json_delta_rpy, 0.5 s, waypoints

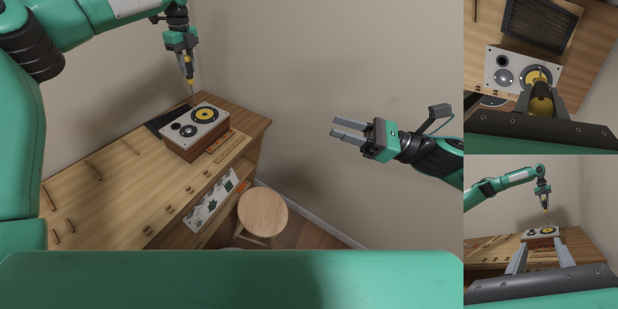R 448 -283 268, 50 87 0, 87 -50 0, 48. L 745 161 292, 0 0 -100, 85 -53 0, 33. Base. Head 0 50. Camera 131 -2 538, 63 0 -77, 0 -100 0

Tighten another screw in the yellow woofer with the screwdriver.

{"right": {"position": {"x": -0.1, "y": -0.2, "z": -0.1}}, "left": {"position": {"x": -1.4, "y": -0.9, "z": -8.4}, "rotation": {"roll": 0.6, "pitch": 0.0, "yaw": -0.2}, "grip": 0.00}}
